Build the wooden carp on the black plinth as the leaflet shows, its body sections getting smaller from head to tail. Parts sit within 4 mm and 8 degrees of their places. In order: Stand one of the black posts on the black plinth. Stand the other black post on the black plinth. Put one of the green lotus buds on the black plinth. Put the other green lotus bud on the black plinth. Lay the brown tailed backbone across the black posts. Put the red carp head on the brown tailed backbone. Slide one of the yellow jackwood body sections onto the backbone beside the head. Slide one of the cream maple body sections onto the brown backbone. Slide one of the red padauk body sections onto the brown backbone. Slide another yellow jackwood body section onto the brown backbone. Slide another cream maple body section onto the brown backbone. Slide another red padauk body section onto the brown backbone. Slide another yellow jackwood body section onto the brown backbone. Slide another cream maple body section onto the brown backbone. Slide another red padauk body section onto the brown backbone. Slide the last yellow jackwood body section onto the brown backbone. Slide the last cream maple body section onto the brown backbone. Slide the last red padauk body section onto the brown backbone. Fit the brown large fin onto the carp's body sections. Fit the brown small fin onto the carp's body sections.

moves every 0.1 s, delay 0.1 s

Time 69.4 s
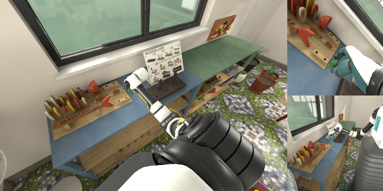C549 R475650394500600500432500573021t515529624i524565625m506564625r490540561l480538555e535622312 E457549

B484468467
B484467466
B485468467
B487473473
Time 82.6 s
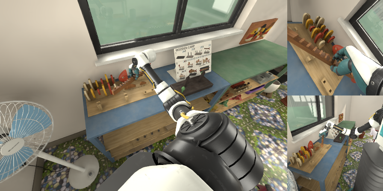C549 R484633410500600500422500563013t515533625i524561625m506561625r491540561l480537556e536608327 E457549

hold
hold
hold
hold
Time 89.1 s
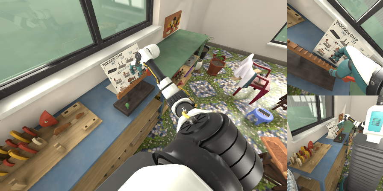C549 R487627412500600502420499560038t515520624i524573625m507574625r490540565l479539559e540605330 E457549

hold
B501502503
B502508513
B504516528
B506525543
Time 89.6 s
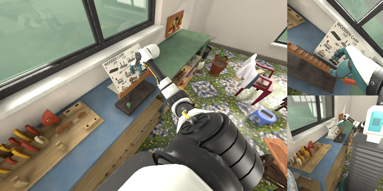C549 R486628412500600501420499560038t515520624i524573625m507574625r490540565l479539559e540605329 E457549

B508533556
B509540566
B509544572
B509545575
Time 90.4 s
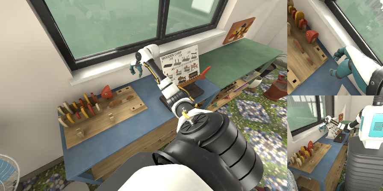C549 R487627412500600502420499560038t515520624i524573626m507574625r490540565l479539559e545605330 E457549

B506526545
B504518531
B502509516
hold
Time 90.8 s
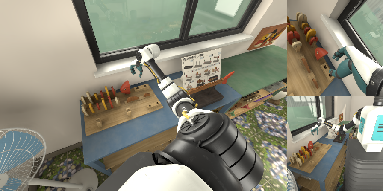C549 R488627412501600502420499560038t515520624i524573626m507574625r490540565l479539559e543604330 E457549

hold
hold
hold
hold
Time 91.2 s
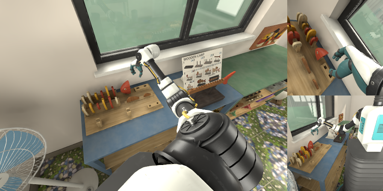C549 R487628412500600501420499560038t515520624i524573626m507574625r490540565l479539559e539604330 E457549

hold
hold
hold
R496498499500503503500t500498500i500502500m500502500
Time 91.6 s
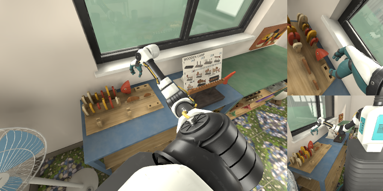C549 R487627412500600502420499560038t515520624i524573626m507574625r490540565l479539559e540605330 E457549

R490498499499507506500t500486500i500514500m500514500
R484499499499511509500t500480500i500520500m500520500
R482500500499513510500t500483500
R480503500499515511500
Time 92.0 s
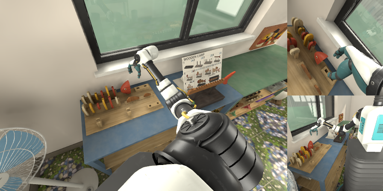C549 R482627412492600501427494568070t515505625i524590626m507590626r490540565l479539559e539606329 E457549

R479505500499516512500
R479509500499516513500i500501500
R479513500499515513500
R480522500499515512500
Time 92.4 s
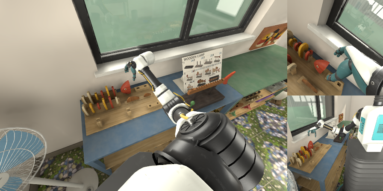C549 R474630413477597502444485581080t515499625i524594626m507594625r490540565l479539559e536610325 E457549

R481529500499514511500
R486531499499511508500
R492525499500506505500
R497514499
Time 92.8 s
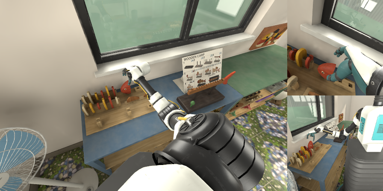C549 R467641413465593505460480589080t515499625i524594626m507594625r490540565l479539559e531616320 E457549

R499506499
R500500499500501500500
R500499498
hold
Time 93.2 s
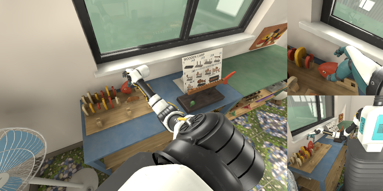C549 R467644414464593506462479590080t515499625i524594626m507594625r490540565l479539559e530617318 E457549

hold
hold
R498506502498500499500t500504500i500496500m500495500
R496514505496499498500
R495520507494499497500t500504500i500496500m500495500
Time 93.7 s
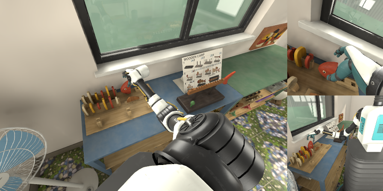C549 R466646414465593504462481591075t515501625i524592626m507591626r490540565l479539559e529617318 E457549

R495521507494500497500t500504500i500496500m500495500
R496521506493500497500t500504500i500496500m500495500
R498520503492500497500t500504500i500496500m500495500
R499518501492500496500t500504500i500496500m500495500
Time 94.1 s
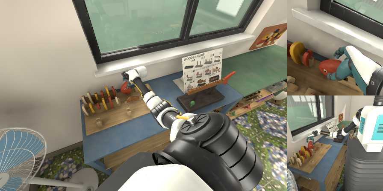C549 R465655417468595496461491591065t515506625i524587626m506585626r490540565l479539559e522614322 E457549

R499515499493500497500t500504500i500496500m500495500
R499508499496500498500t500504500i500495500m500495500
Rt500504500i500496500m500495500
Rt500504500i500495500m500500499
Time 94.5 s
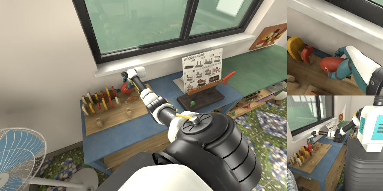C549 R465660417471595488460500592055t515510625i523582626m506580626r490540565l479539559e516610325 E457549

Rt500499500i500495500m500501500
Ri500495500
Rt499500500i500499500
Rt500506499i500497499m500497499
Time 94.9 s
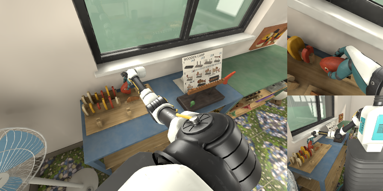C549 R465660417471595488460500592054t515510625i524577626m507581626r490540565l479539559e516610325 E457549

Rt501512499i500495499m500494499r500500498l500501498
Rt501515498i499493499m500493498r500500497l501500497
Rl501501497
Rt500515498i499492499m499492498r500500497l501501498
Rl501498499
Rl501498499
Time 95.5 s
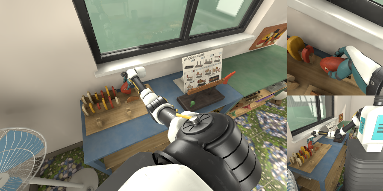C549 R465661417471595488460500592049t515513624i523576625m506579625r491540562l479540556e516610325 E457549

Rm500492499
Rl501499501
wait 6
R501489499
R501481499501500500500
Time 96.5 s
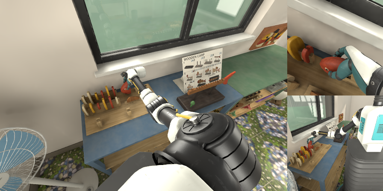C549 R465660417471595488460500592049t515513624i524576625m506579625r491540561l480537556e516610325 E457549

R501472498503500501500
R501470495505500502500
R502467493507500503500
R503467491508500503500
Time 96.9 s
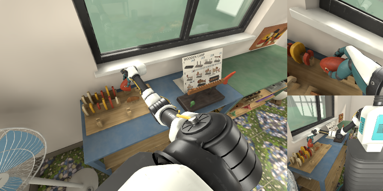C549 R465651416470595492461495592049t514513624i524576625m506579625r491540561l480537556e520611324 E457549

R504466489507500503500
R505465487
R506464483498500500500
R508463479493500497500
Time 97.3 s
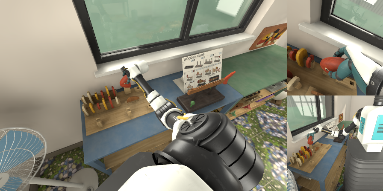C549 R467639413467594499461487591049t514513624i524576625m506579625r491540561l480537556e527615321 E457549

R510459480490499496500
R510453485491498497500
R509447493495497498500
R510444499498496499500
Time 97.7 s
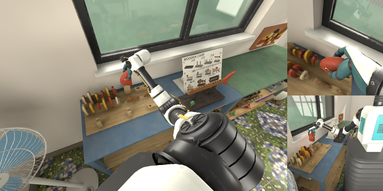C549 R470624406471595489460498592049t514513624i524576625m506579625r491540561l480537556e531612324 E457549

R518446506499494499500
R527453511499491500500
R536467515500487500500
R540480516500486500500
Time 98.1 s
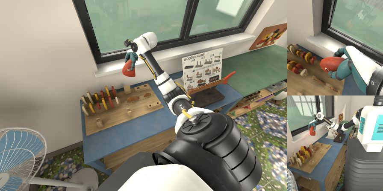C549 R478606409473595485452500588049t514513624i524576625m506579625r491540561l480537556e536602333 E457549

R536489514500487500500
R526494510500491501500
R513496504500495501500
R505498500
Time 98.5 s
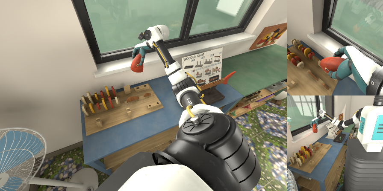C549 R490603414475595481439500579049t514513624i524576625m506579625r491540561l480537556e545592337 E457549

hold
hold
B499500499
B495499491
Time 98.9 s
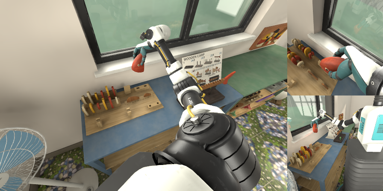C549 R491603415475595481438500579049t514513624i524576625m506579625r491540561l480537556e546591338 E457549

B487498476
B477498458
B469497443
B464497435
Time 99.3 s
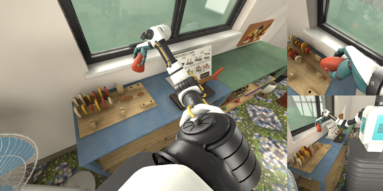C550 R492603414476595481438500579049t514513624i524576625m506579625r491540561l480537556e546591337 E457549

B461496430
B462497433
B467497440
B473498452
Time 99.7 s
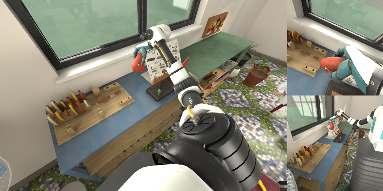C549 R490602414475595481438499579049t514513624i524576625m506579625r491540561l480537556e541591340 E457549

B482498467
B493499485
hold
hold
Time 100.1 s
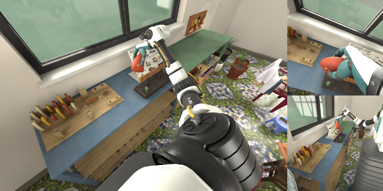C549 R490602415475595482438499579049t514513624i524576625m506579625r491540561l480537556e544591339 E457549

hold
hold
hold
hold
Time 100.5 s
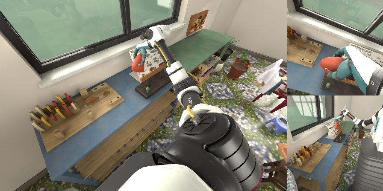C549 R491603414475595481438500579049t514513624i524576625m506579625r491540561l480537556e546591337 E457549

hold
hold
R504504502500498500500
R509511504499495501500
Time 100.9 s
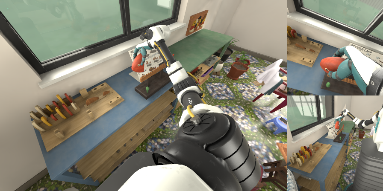C549 R491603415475595481438500579049t514513624i524576625m506579625r491540561l480537556e546591338 E457549

R514519506499493501500
R513523506499493501500
R510521504499495501500
R505516502
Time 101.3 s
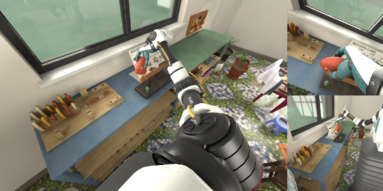C549 R495611417476594478432500573049t514513624i524576625m506579625r491540561l480537556e546590338 E457549

R501508500
hold
hold
hold
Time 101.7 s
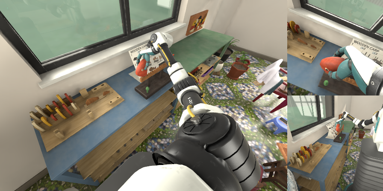C549 R496615418476594477431500572049t514513624i524576625m506579625r491540561l480537556e546591338 E457549

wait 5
R500497497
hold
hold
hold
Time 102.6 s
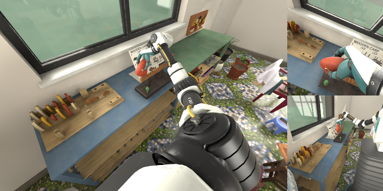C549 R496615418476594477431500572049t514513624i524576625m506579625r491540561l480537556e546591338 E457549

R501501498
R502505497
R502509497
R501512498
